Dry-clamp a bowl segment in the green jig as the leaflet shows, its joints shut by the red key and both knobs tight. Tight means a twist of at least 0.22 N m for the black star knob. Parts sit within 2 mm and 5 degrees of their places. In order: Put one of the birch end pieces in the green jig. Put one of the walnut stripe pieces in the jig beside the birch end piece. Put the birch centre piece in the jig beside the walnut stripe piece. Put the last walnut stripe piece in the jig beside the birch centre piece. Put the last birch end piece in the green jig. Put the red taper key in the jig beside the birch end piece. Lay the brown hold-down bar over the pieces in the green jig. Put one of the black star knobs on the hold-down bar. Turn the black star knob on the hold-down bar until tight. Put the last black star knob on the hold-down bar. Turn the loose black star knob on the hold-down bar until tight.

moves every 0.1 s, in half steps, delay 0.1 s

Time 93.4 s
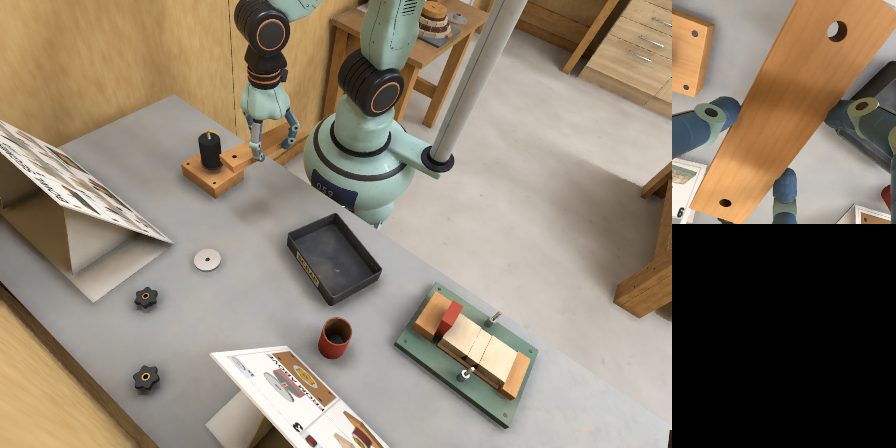C551 R491639408506600501569497428060t500460646i531519646m468519647e543525450

R609516416500496498500
R609518416500496498500
R607516415498496498500
R607514415498496498500
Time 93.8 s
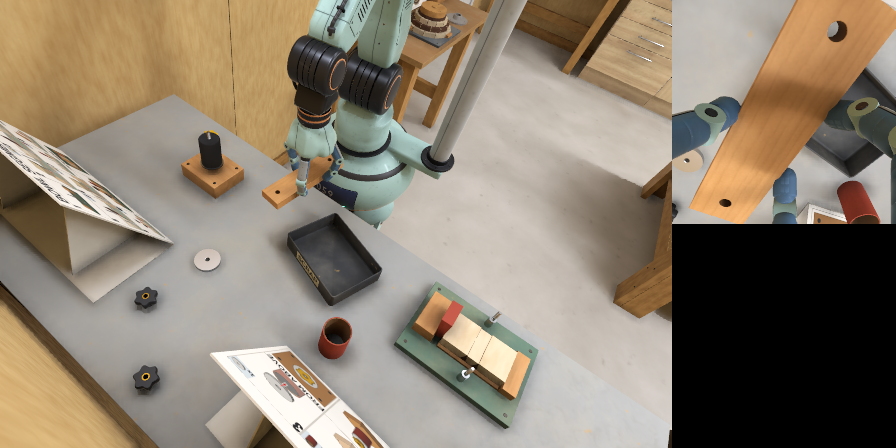C551 R511643392504600502571498429060t500460646i531519646m468519647e539525452

R609516414498496498500
R609514414498496498500
R609514416498496498500
R609514416498496498500
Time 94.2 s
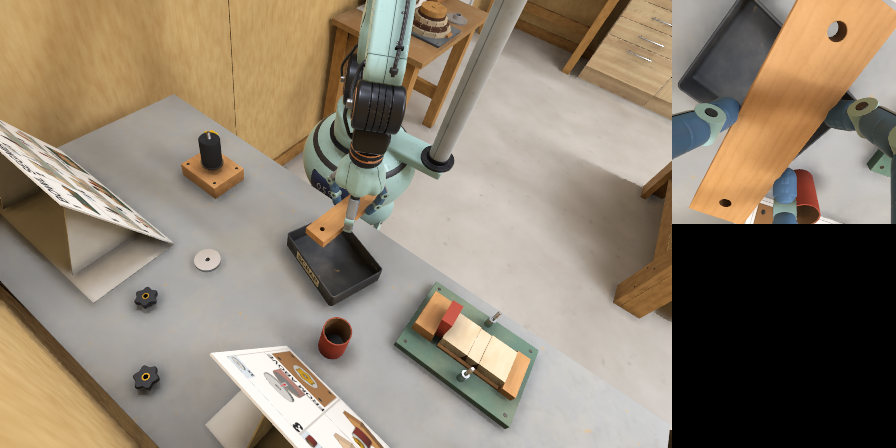C551 R534646374503600502573499431060t500460646i531519646m468519647e534526441

R609512414498496498500
R609512414498496498500
R609514416498494498500
R611514416498494498500
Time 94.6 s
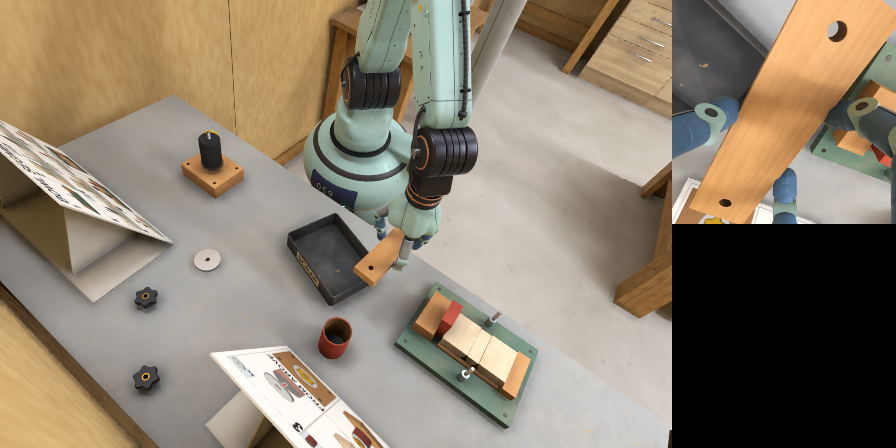C551 R560649353502600501575500434060t500460646i531519646m468519647e540532418

R611514416498496500500
R611514416498496500500
R607516419498494500500
R600518426
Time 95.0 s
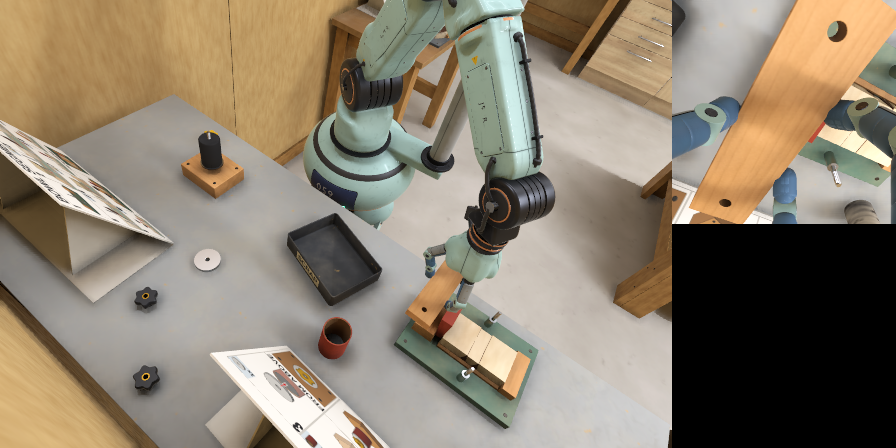C551 R581651337501600501577500436060t500460646i531519646m468519647e549539405

R591518433498496500500
R576518443
R563520454496498498500
R544520466496498498500
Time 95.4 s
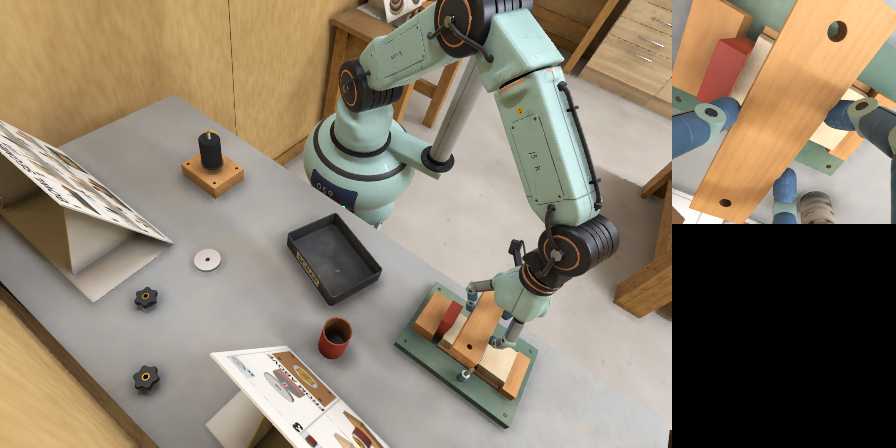C551 R600655323500600500579500439060t500460646i531519646m468519647e563553390

R528520479498498500500
R515514490
hold
R500498500
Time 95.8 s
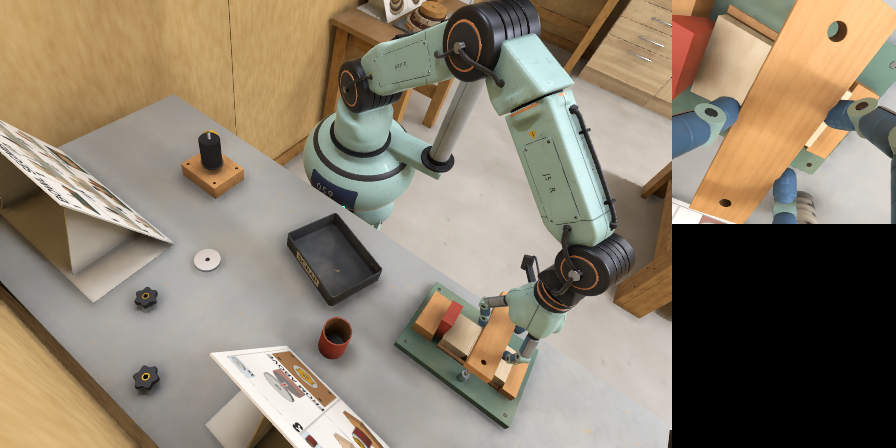C551 R604658320499600500579500439060t500460646i531519646m468519647e566557387

hold
R500500500
R498508500
R496516502
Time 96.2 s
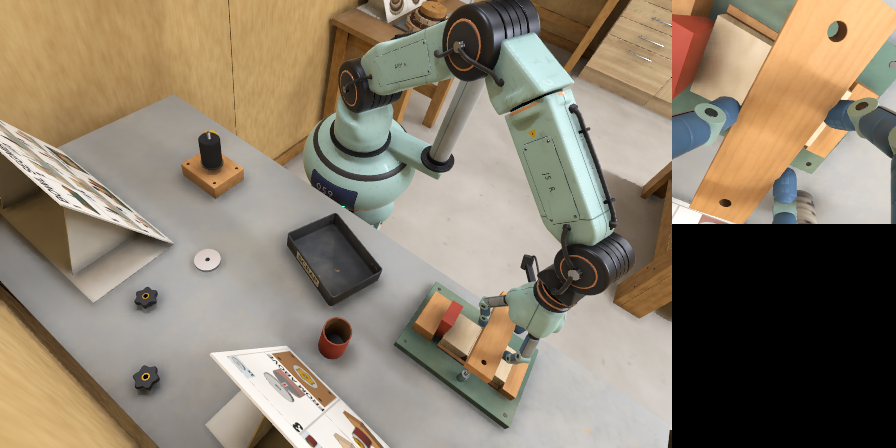C551 R604658320500600500579500439060t500460646i531519646m468519647e565557387

R496520502500500498500
R498520502
R498520500
R500518500
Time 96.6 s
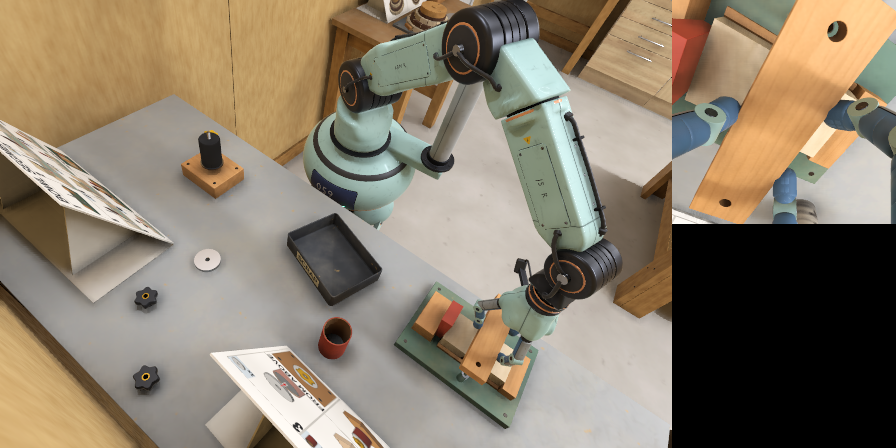C551 R603663320501600500579499439060t500460646i531519646m468519647e566558386

R500514500
R500508500
R500504500
hold
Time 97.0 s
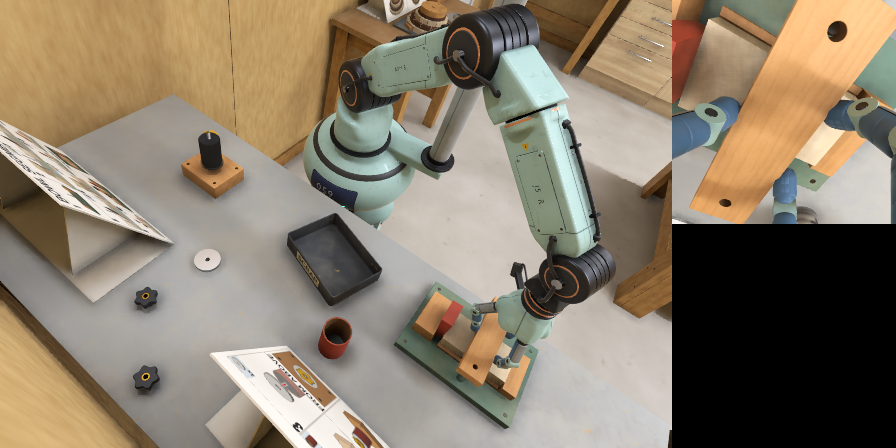C551 R603666320501600500579499439060t500460646i531519646m468519647e566559386

hold
R500510500
R500520500500500502500
R500522500
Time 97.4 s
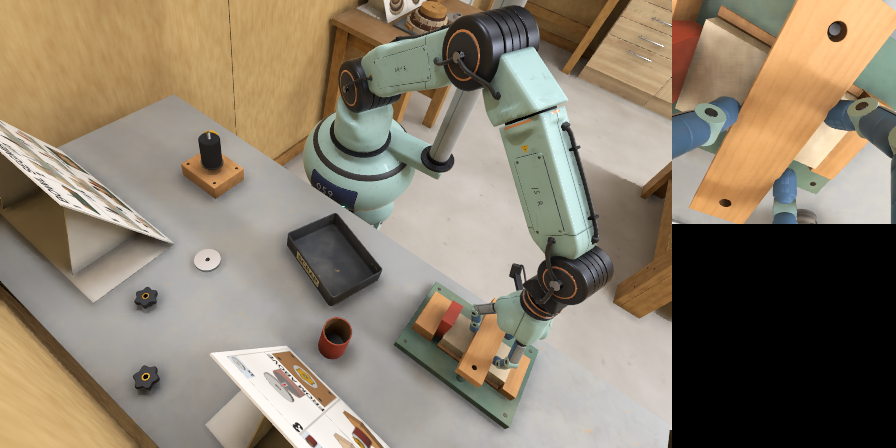C551 R603668320500600500579500439060t500460646i531519646m468519647e566560385

R500520500
R500518500
R500514500
hold
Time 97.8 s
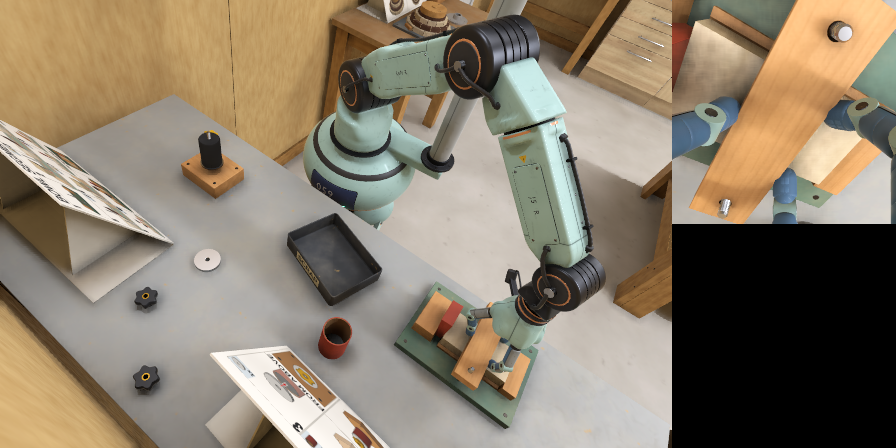C551 R604672320500600500579500439060t500460646i531519646m468519647e567562384

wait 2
Rt500501500i501500500m500499500
Rt500501500m500499500
Rt500499500i501500500m499500500
R498496500t500497500i503501500m497501500
R492478501t500495500i504502500m495502500
R480456502t500490500i511505500m489505500
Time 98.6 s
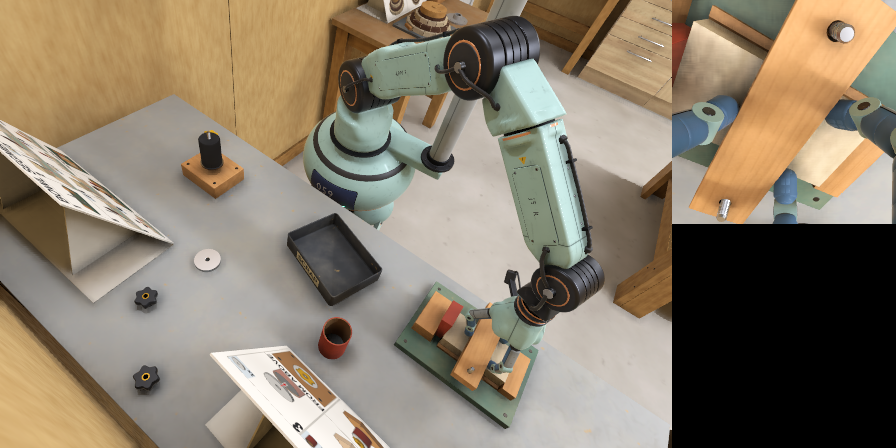C551 R603672320500600500579500439064t500458647i532520646m467520647e567562384

R448442504500502502500t500494500i511505500m489505499
R414442506500504504500t500498500i507503500m494503500
R390452507500506504500t500501500i502501500m499500500
R376466511500506504500m501499500
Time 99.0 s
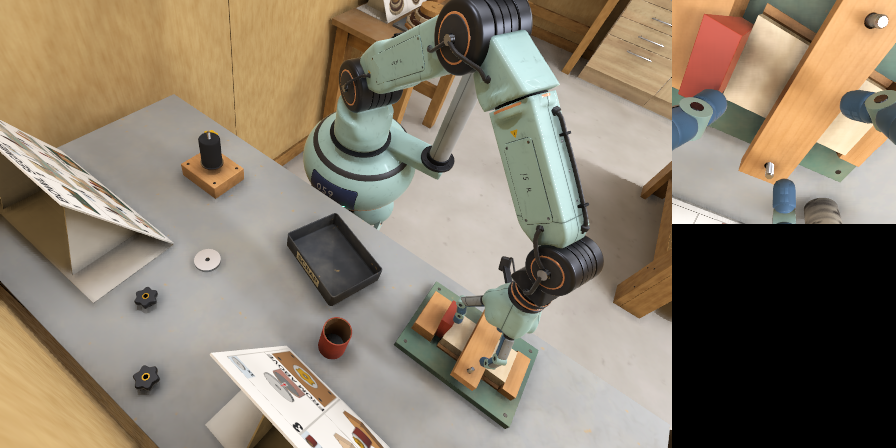C551 R592661321498600499579501438084t500450647i543525647m456525647e560554388

R371478513498506504500i499499500
R367486516498506504500
R367492520498506504500
R365496520
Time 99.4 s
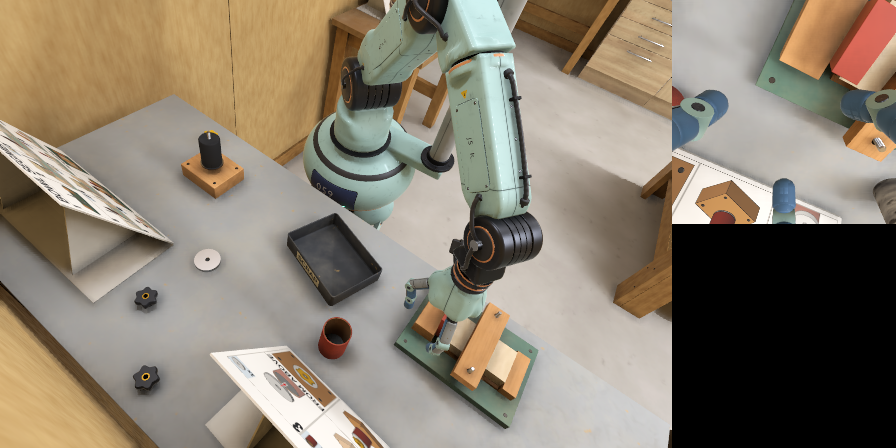C551 R565655324497600498576502435082t500451647i543525647m457525647e546546395

R368502522498504502500
R370506522498506502500
R367506520496506500500
R367508516496504500500
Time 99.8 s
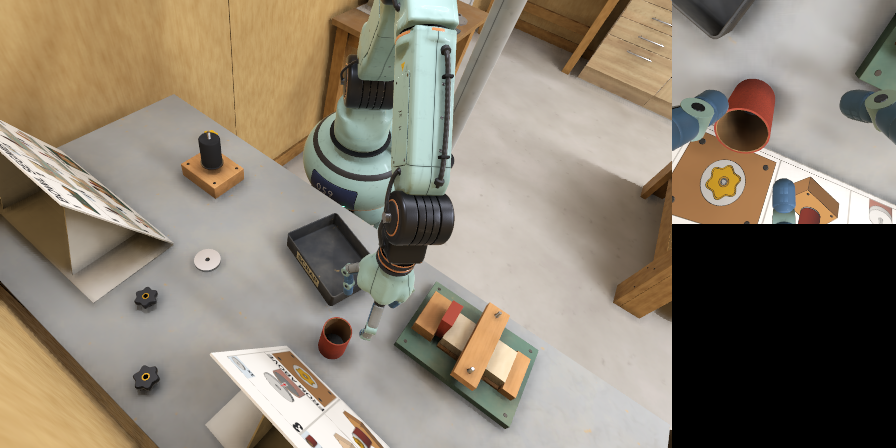C551 R535655329496600497573501432082t500451647i542525647m457525647e535542401

R366510512496504502500
R366512506496502502500
R367512496496500502500
R367512484496498502500
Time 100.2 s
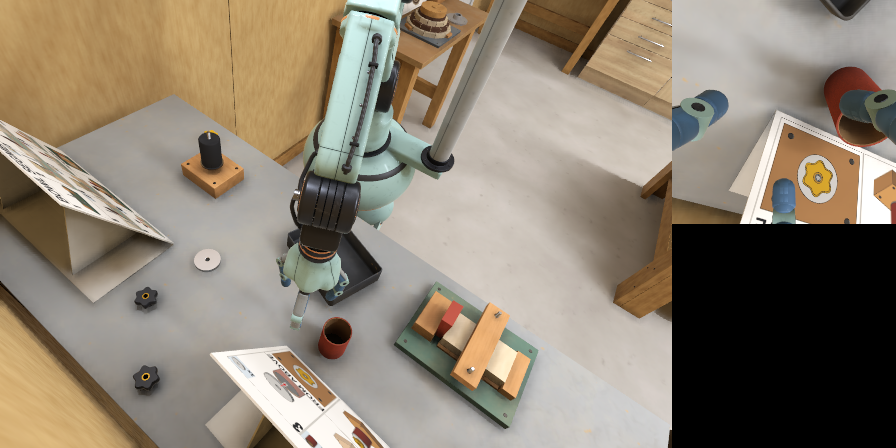C551 R506657332496600494571498430082t500451647i542525647m457525647e524542402

R370512471496494502500
R374512461495492505500
R377512448495490505500
R380514442495488505500
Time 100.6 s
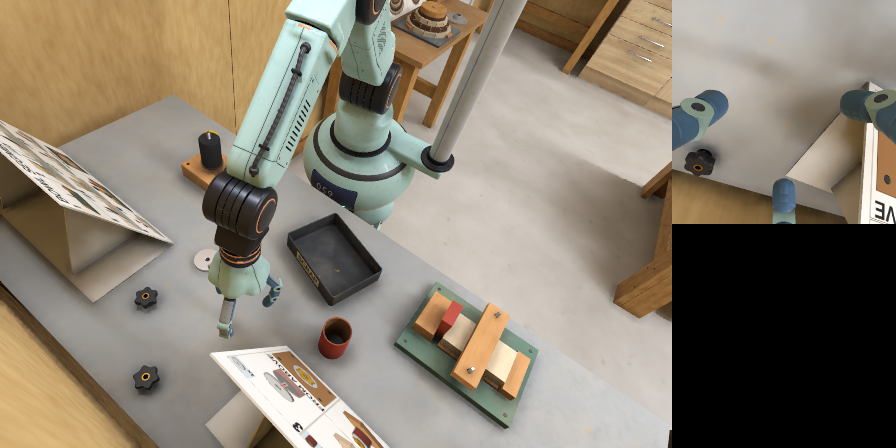C551 R478660326496600491574497433082t500451647i542525647m457525647e512550397

R392516438495488505500
R406518441494488503500
R427518446494490503500
R442520455494492503500
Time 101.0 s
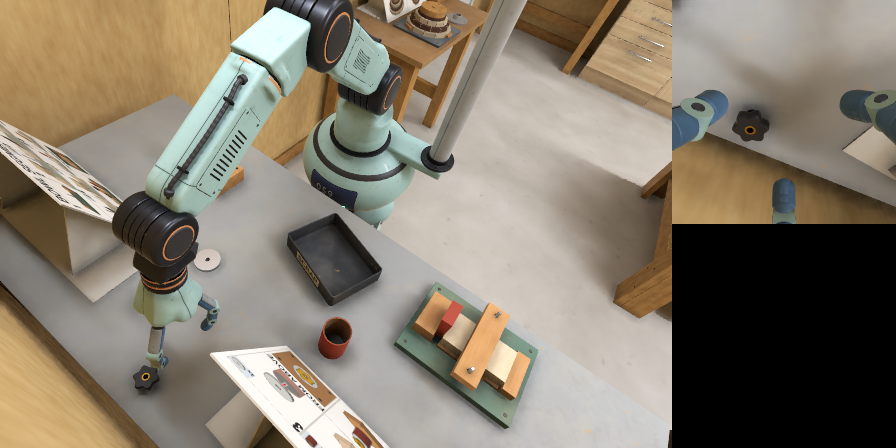C551 R452663313496599487580496441082t500451647i542525647m457525647e497569387

R460524467496494502500
R477524479498496502500
R490514487
hold
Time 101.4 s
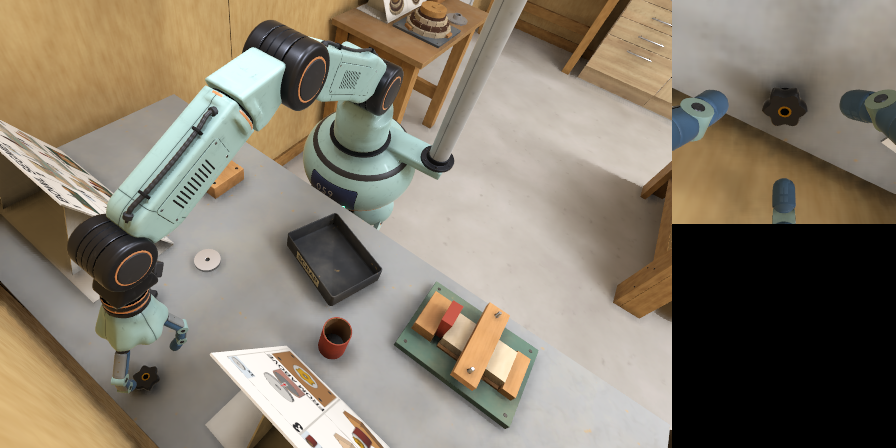C551 R444668306495599486583496444082t500451647i542525647m457525647e493578383

R502500498
R502500500
R502504500t500506500i495497500m505497500
R501520494t500512500i490494500m510494500
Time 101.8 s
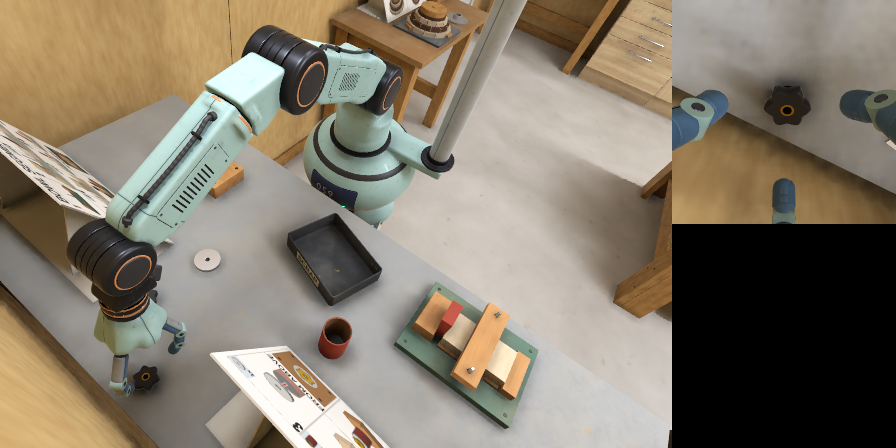C551 R444668306495599485583496444082t500451647i542525647m457525647e493578383

R503536488498500500500t500512500i490494500m510494500
R502548486t500512500i490494500m510494500
R501550488t500503499i496498499m504498499
R499546492t500511497i486492496m514492496
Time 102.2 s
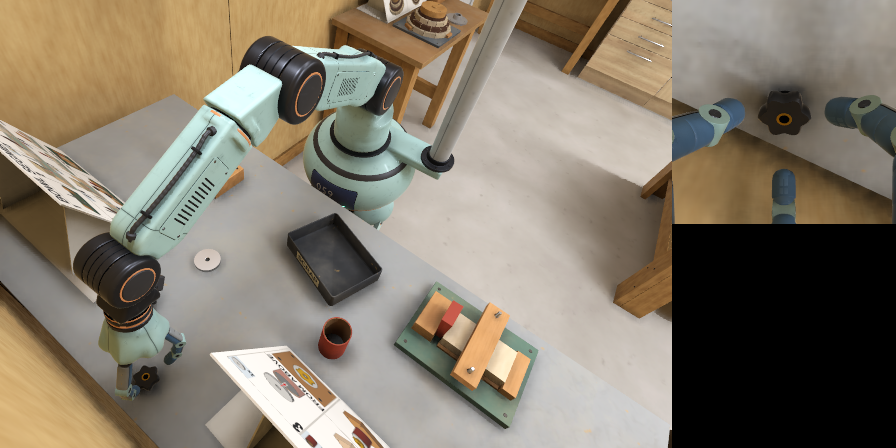C551 R445676304495599485583496444055t500466647i531518647m468518647e492584380

R497532494t500503499i497498499m503498499
R500518496t500512497i487492496m513493496
Rt500497502i503501502m497502502
Rt500497502i504502502
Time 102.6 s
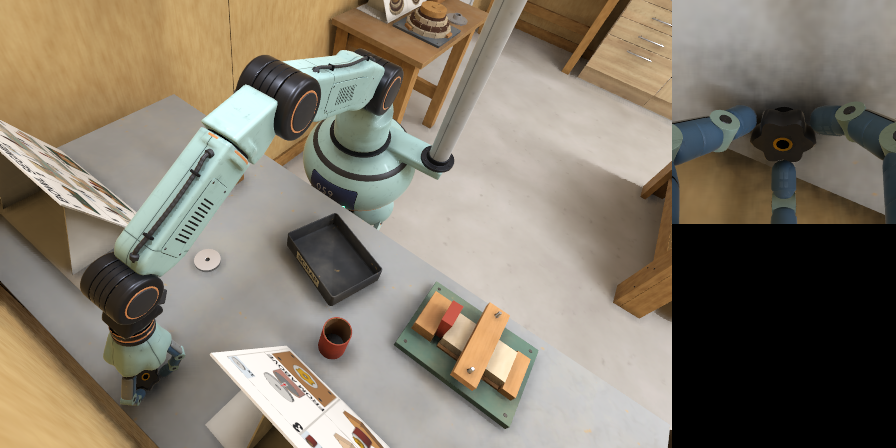C551 R444682302495599484583496444039t500472645i524514645m476514644e492587379

Rt500494502
Rt500505500i497498501m503498501
Rt500502500i499500500m501499500
Rt500505498i494497498m506497498
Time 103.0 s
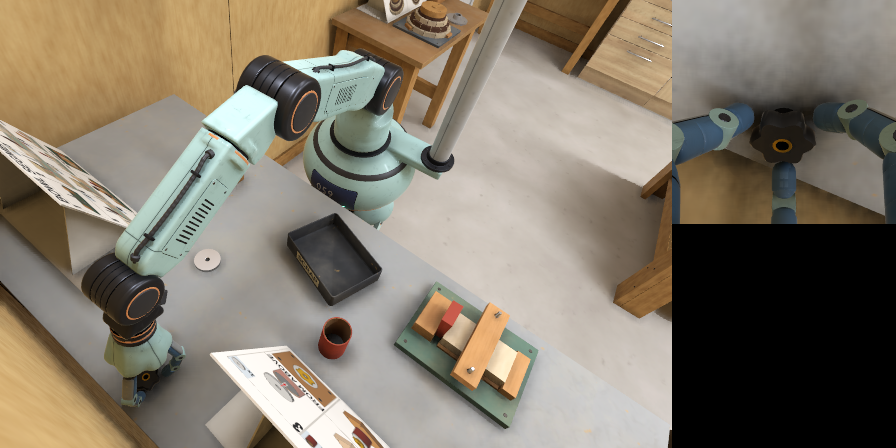C551 R444682302495599484583496444045t500470647i526515646m474515646e492587379

Rt500504500i496498500m504498500
hold
Rt500500501i498499501
Rt500501499i498499499m502499499
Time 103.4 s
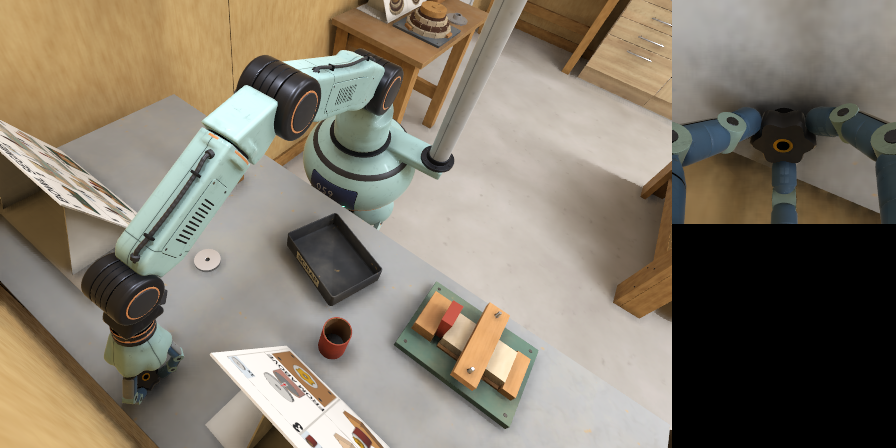C551 R444682302495599484583496444034t500475647i522513647m478513647e492587379

Rt500505497i492496496m508495496
Rt500510496i488493494m512493494
Rm512493494
hold
Rm511494495
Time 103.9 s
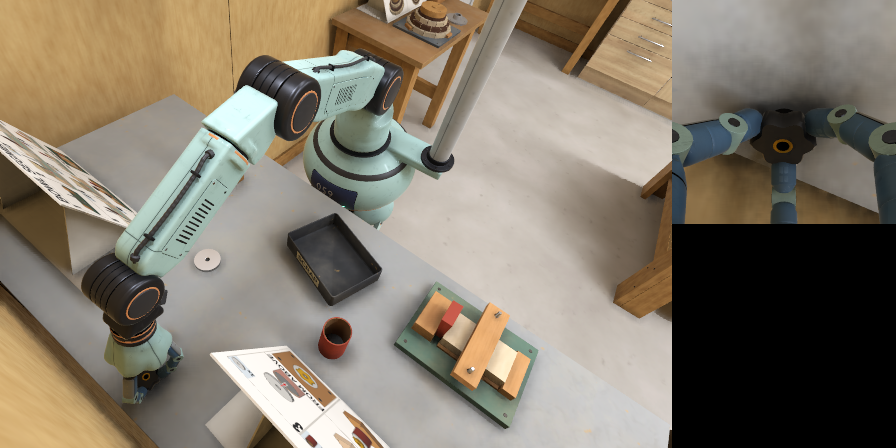C551 R444682302495599484583496444031t500476645i520512645m479512645e492587379

hold
hold
R505478505500496500500
R511458511500492500500
R531446524500478498500
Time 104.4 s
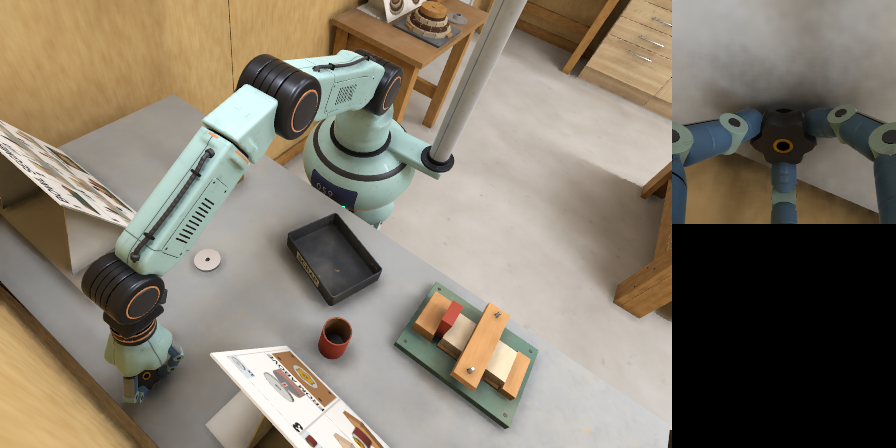C551 R445681303495599484583496445031t500476645i520512645m480512645e492586380

R553446540498464498500
R577450553496450498500
R594458561496440497500
R604466558496434497500
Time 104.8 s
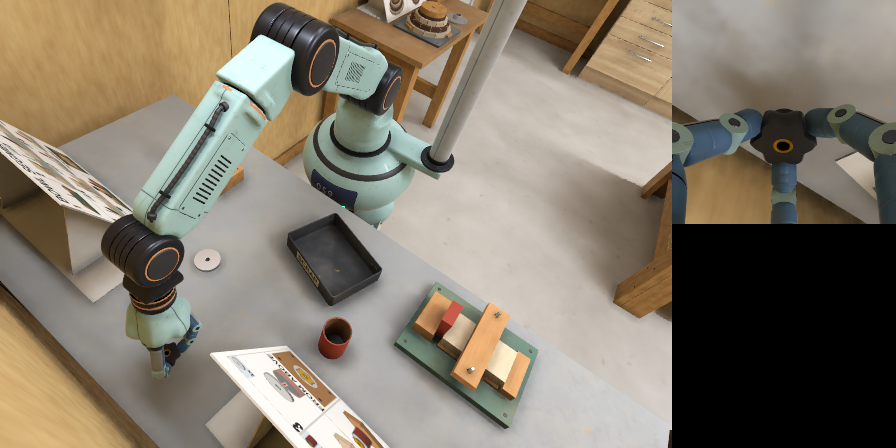C551 R456669311500598481594494468031t500476645i520512645m480512645e498568387

R611470551496432498500
R615472539496434498500
R620472528496434498500
R625474515494436499500
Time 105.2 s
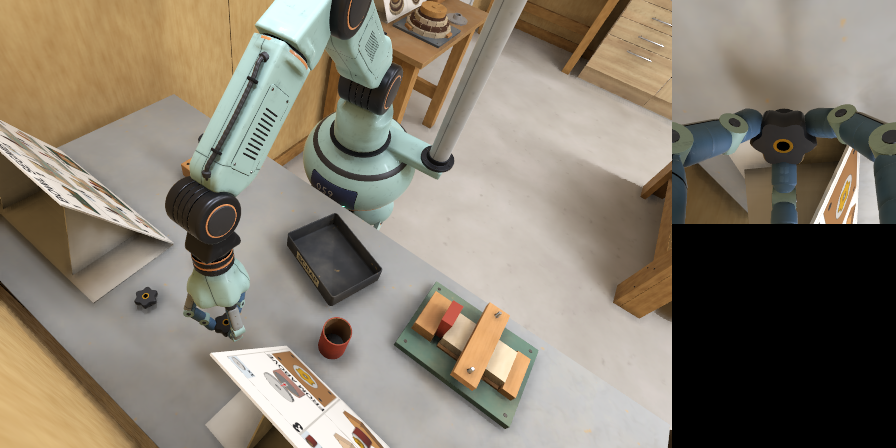C551 R480663322510597480598493517031t500476645i520512645m480512645e508552396

R623476503494440499500
R624478493496444500500
R625484487496446500500
R627490483496450500500
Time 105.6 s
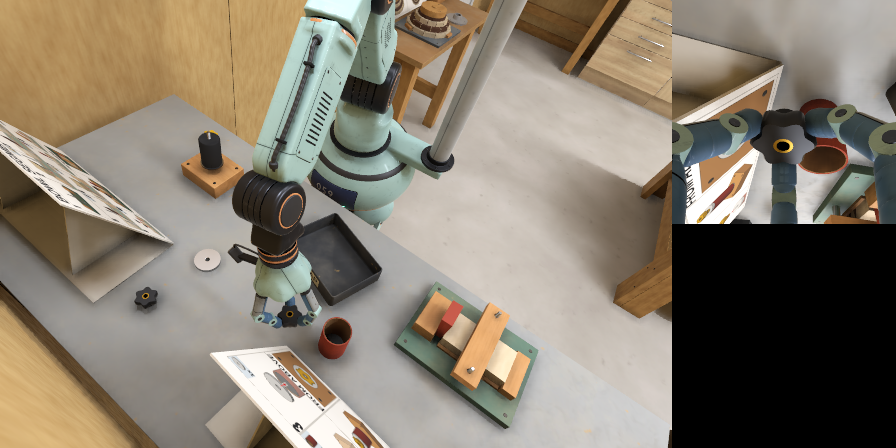C551 R507657324518597482581495559031t500476645i520512645m480512645e519545400

R626492477496454502500
R626494473498456502500
R626496473500458502500
R623498471500462504500
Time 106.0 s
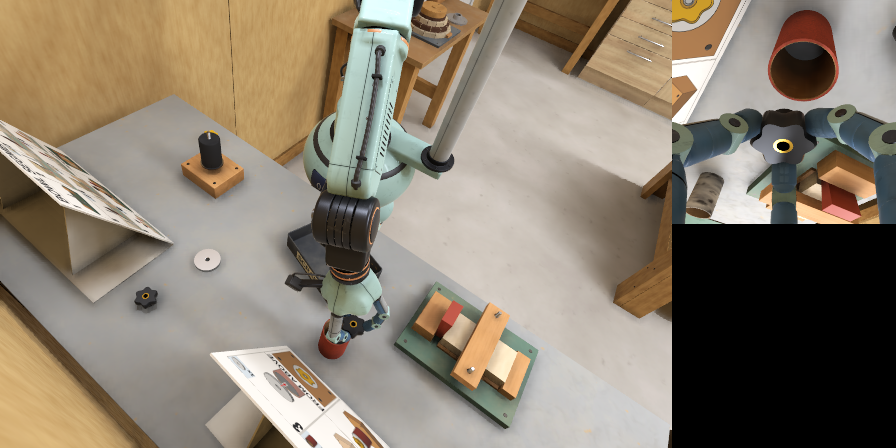C551 R535655319522597488555498584031t500476645i520512645m480512645e529545397

R625496471500464504500
R621496471500466504500
R619496472503466506500
R610498475505470505500
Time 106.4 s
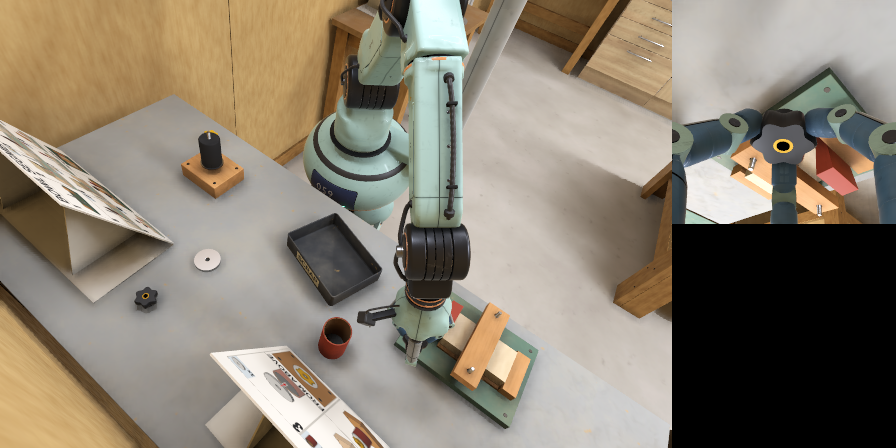C551 R562655313520598494530499596031t500476645i520512645m480512645e540549391

R596500478504476503500
R580502482502480504500
R565506484502484504500
R545514489502488502500
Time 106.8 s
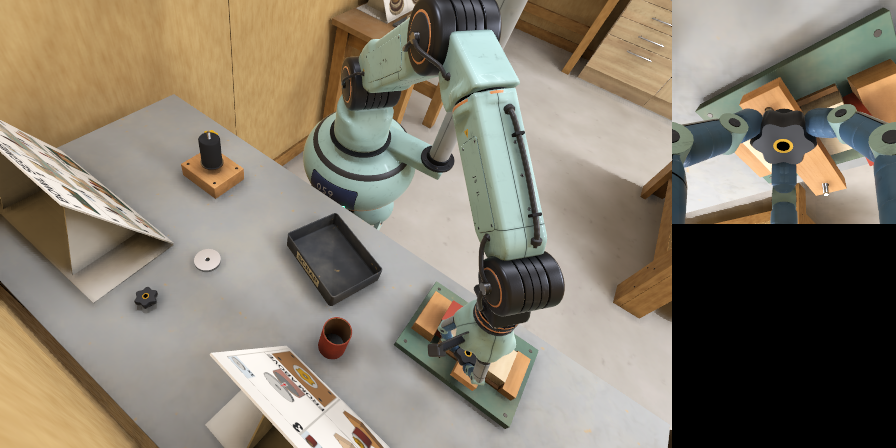C551 R585655308516599502509497600031t500476645i520512645m480512645e553559382

R527518493502492500500
R512510497
R504502500
hold
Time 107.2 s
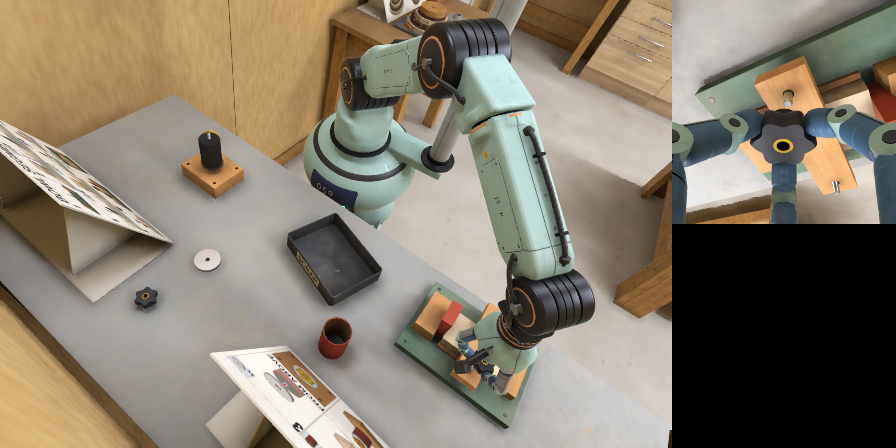C551 R590657306515599504504495600031t500476645i520512645m480512645e556562380

hold
R498510502
R497520504498500502500
R498522504
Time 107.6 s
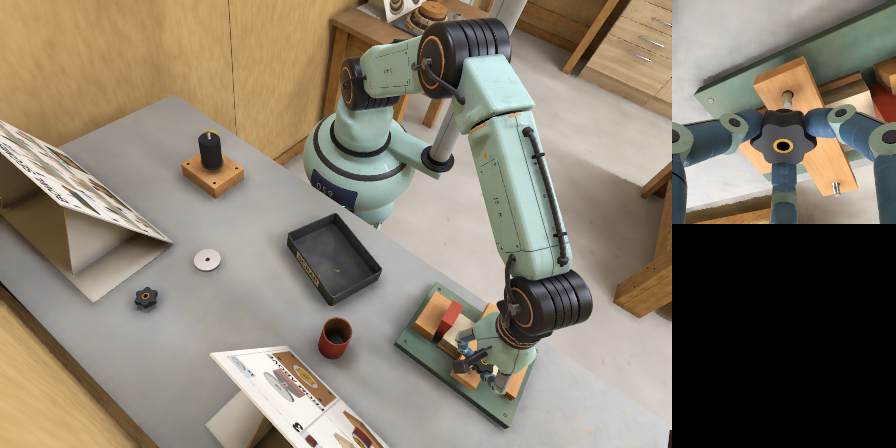C551 R590659307515599504504496600031t500476645i520512645m480512645e555562380

R500522502498500502500
R500522500
R500522500i488493495m510494496
R498518500
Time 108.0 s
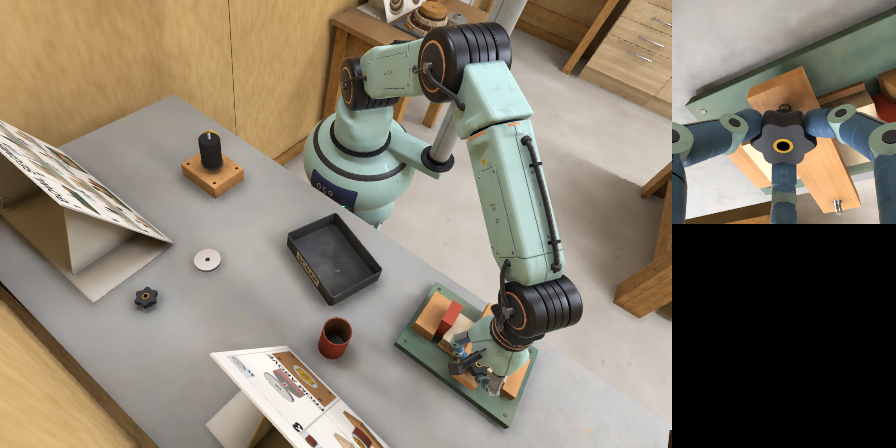C551 R590664307513599503504497600031t500476645i520511645m480512645e556564379

R498512500
R500506500
hold
hold
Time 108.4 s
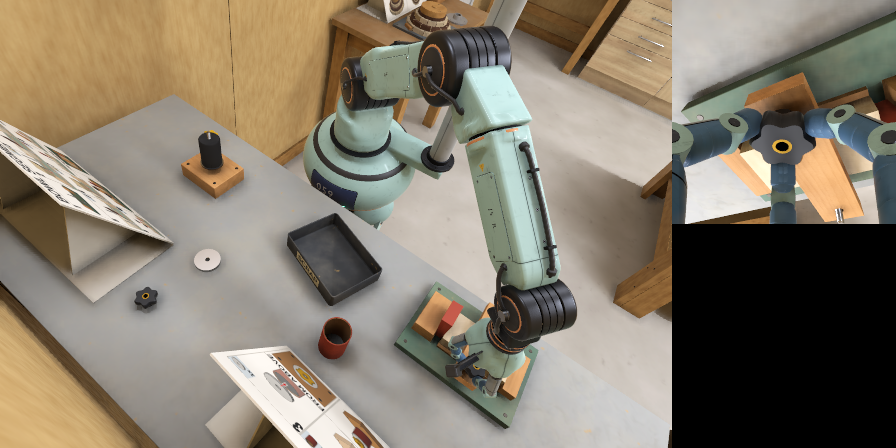C551 R590665307513599503504497600031t500476646i520511645m479511645e556564379

R500500500
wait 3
Rt500505498i493496497m507497498
Rt500501500i499499500m501499500
Rt500498500i501501500m499501500
Rt500496500i503502500m497502500
Rt500494500i506504500m495503500
Rt500493500i508505500m493504500
Rt500496501i505503501m495503501
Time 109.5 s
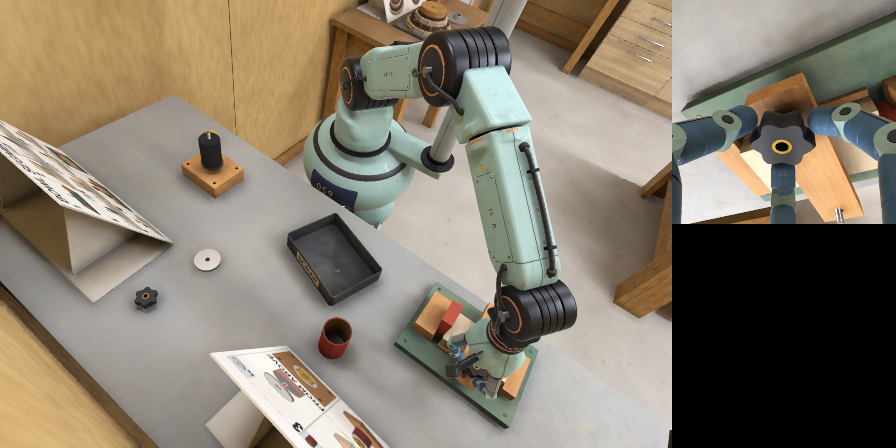C551 R590666307513599503504497600041t500470646i524514646m475514646e556564379

hold
R500500500498500504500
R500500500497500512500
R502502502498500516500
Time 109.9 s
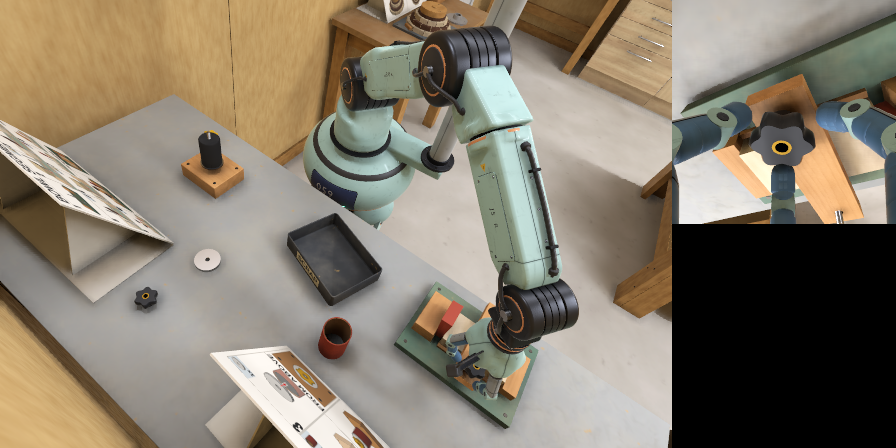C551 R590666307511599502504498600049t500468647i528516647m471516647e557564379

R504502502498500516500
R502500502498500514500
Rt500499500
hold
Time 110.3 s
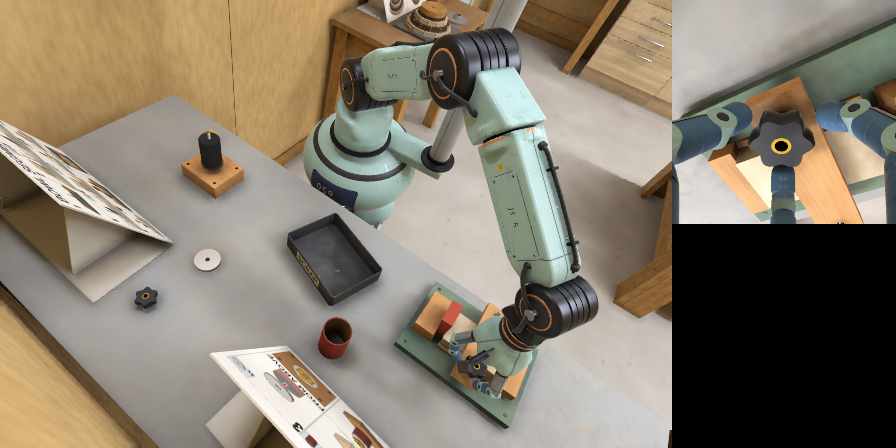C551 R590666307500600500504500600049t500467647i528516647m471516647e560565379

hold
R500500500500504500500t500504500i497498500m503499500
R500500500500506500500t500512500i489494500m511495500
R500500500500512500500t500512500
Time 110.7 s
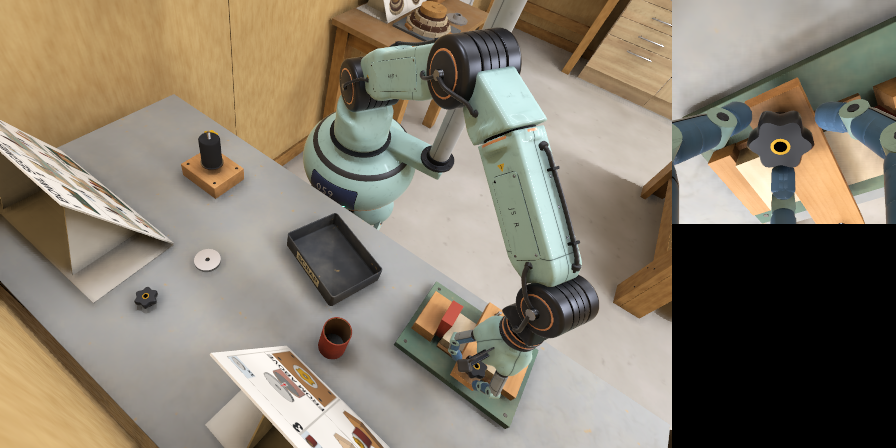C551 R590666307500600500506500600042t500471647i525514647m474515647e560565379

R500500500500518500500t500503499i498499499m502499499
R500502502502532500500t500503498i497498498m503498498
R500502502502548500500t500507496i492495495m508495495
R500500500500578500500i493496497m507495497
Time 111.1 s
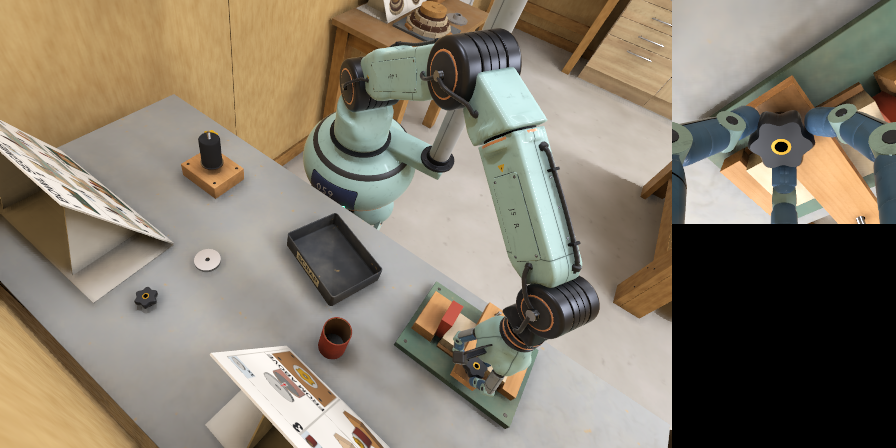C551 R590666307500600501525499597034t500474647i521512646m478513646e560565379

R500500500500604500500t500508497i493496497m508495497
R500498500500614500500i494497497m507496497
R498498500500616502500t500508497i493496496m508495496
R498498500502616502500t500509497i491495496m510494496
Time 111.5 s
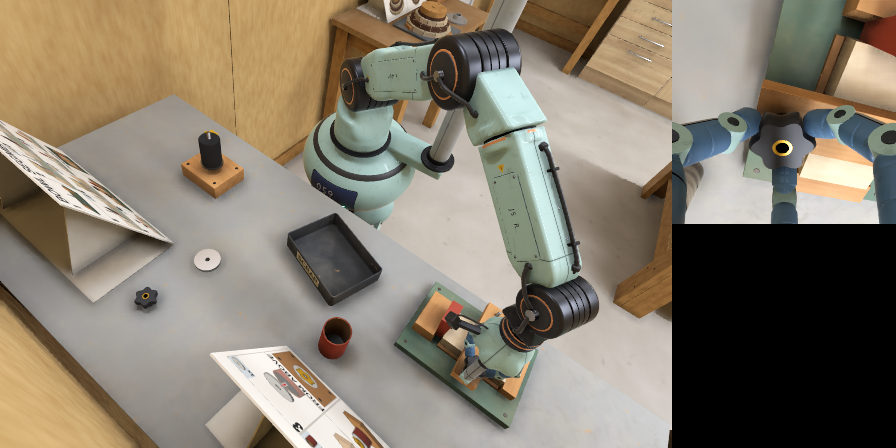C551 R590666307500600500585500552032t500475646i520512645m479513646e560565379

R498498502502616500500i491494496m511492495
R498498500500616500500
R498498500500618500500i491493496
R498498502500618500500t500507497
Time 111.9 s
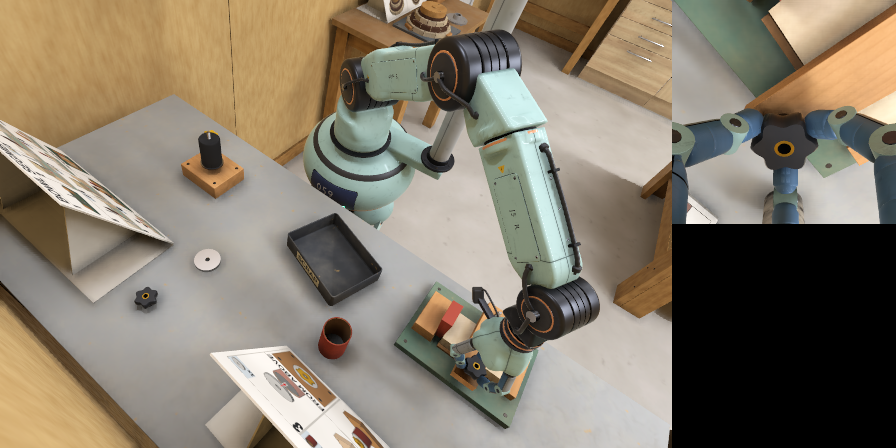C551 R590666307500600501595501468031t500476646i520512645m479513645e560565379

R498498500500618500500
R498498500500618500500
R498498502500616500500i490493495
R498498502502618500500i489494495m509492495
